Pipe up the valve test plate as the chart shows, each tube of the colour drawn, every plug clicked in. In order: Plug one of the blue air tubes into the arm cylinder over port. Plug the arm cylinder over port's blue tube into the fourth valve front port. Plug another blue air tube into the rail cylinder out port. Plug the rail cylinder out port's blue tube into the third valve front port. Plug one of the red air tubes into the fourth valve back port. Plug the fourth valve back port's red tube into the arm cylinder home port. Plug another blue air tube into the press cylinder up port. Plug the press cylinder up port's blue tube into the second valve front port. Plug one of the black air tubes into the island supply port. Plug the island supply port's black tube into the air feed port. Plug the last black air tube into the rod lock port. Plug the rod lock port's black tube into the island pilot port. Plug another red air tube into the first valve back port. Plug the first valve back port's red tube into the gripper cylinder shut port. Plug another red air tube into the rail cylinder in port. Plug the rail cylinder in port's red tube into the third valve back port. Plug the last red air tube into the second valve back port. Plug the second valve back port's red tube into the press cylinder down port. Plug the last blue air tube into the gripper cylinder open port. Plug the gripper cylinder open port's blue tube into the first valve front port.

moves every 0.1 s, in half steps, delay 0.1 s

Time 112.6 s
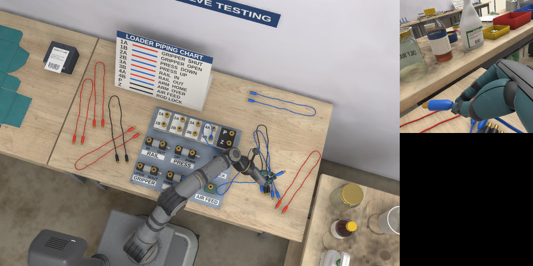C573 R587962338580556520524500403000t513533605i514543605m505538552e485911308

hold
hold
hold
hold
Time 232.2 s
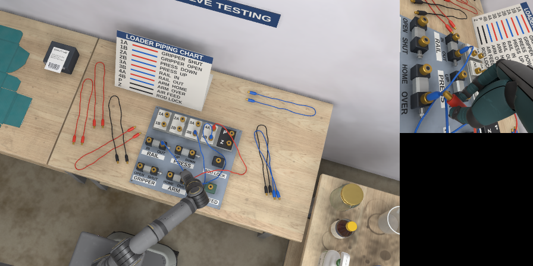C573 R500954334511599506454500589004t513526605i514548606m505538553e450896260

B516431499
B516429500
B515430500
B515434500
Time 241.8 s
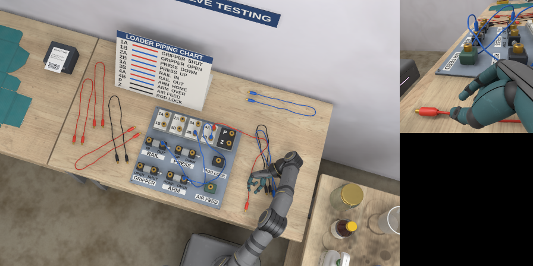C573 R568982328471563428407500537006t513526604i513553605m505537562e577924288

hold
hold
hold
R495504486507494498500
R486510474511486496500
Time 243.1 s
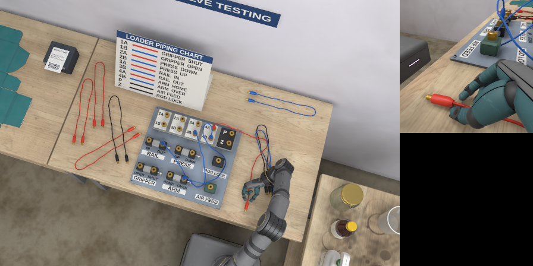C573 R564989320483572433403500525006t513526604i513553605m505537562e575917285

R500498500
R500498500
hold
R498500500
Rt500505500i500496500
hold
Rt500505500
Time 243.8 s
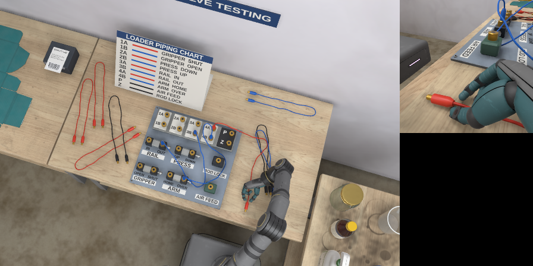C573 R563990320483572433403500524005t513527604i513552605m505537562e575917285

Rt500505500i501496500
Rt500504500i501496500
Rt500504500
Rt499505500i500495500
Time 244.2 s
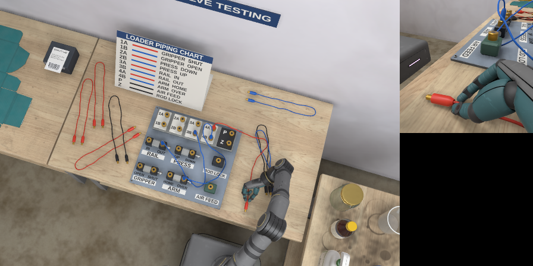C573 R563990320483572433403500524000t513533605i514548605m505537562e575917285

Rt499506500
Rt500507499i501494499
Rt500508499i501492498
Rt500509497i501491497
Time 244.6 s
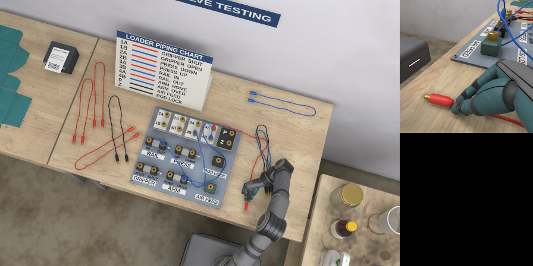C573 R563990320483572433403500524000t513534606i513547606m505537562e575917285

Rt501514496i502487496m500500498
Rt501516495i503485495m500500497
hold
Rm500500497
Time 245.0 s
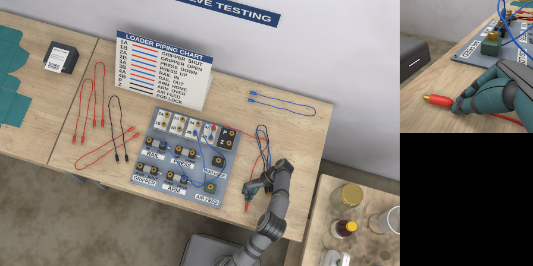C573 R563990320483572433403500524000t513534606i514546606m505537561e575917285

Ri500485494m500500497
hold
Rm500500497
hold
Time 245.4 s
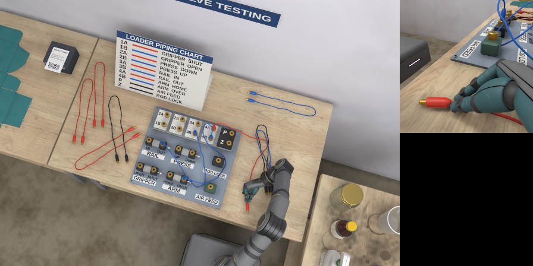C573 R563990320483572433403500524000t515534606i517546607m505537557e575917285

Rm500500498
R500496500m500500498
R500474500m500500498
R500446500
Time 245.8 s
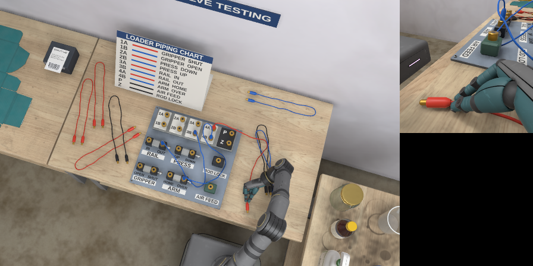C573 R563989320483572433403500524000t515534606i517547607m505537554e575917285

R500410500m500501498
R498384500502500499500m500501499
R491362502507498498500
R478350505515494497500
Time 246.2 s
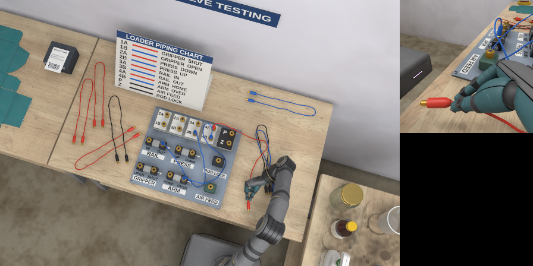C573 R563976320483573434403500525000t515534606i517547607m505538553e572912281

R447358514528486494500
R416374523539480493500
R383406532545478492500
R363436539547478495500
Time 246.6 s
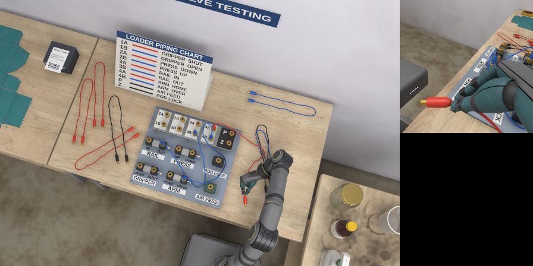C573 R557956322489581442402500519000t515534606i517547607m505538553e565902274

R352464545546480497500
R347482548544480496500
R347492548544480498500
R347496546544480498500
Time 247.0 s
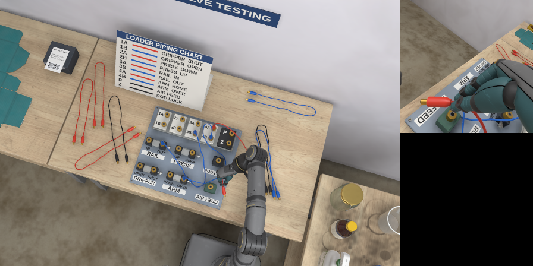C573 R534948329498593464400500507000t515534606i517547607m505538553e555896270

R347498546545482501500
R347498548545482502500
R347500548546482505500
R347502548546480505500
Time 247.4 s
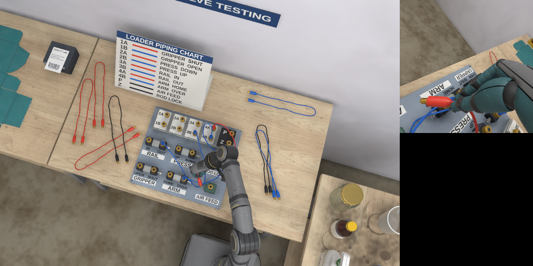C573 R507948339501600490400501495000t515535606i517547607m505538553e548895271

R349506546552478508500
R358516544555476509500
R391548534547480509500
R433580521533486508500
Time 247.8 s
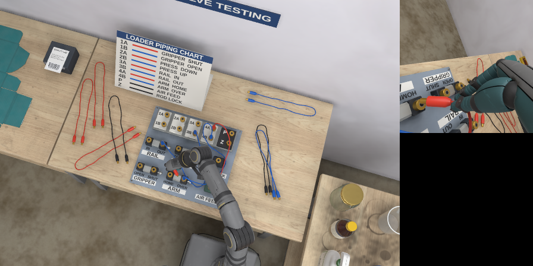C573 R482949347497598518402500482000t515535606i517547607m505538553e543897275

R473592510518492504500
R493582504
R502552500
R502528500502500500500
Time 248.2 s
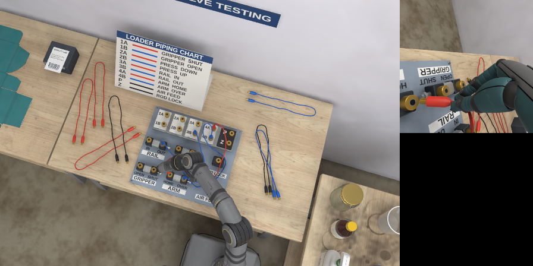C573 R476962349494596528403500477000t515535606i517547607m505538553e543899279

hold
hold
hold
hold
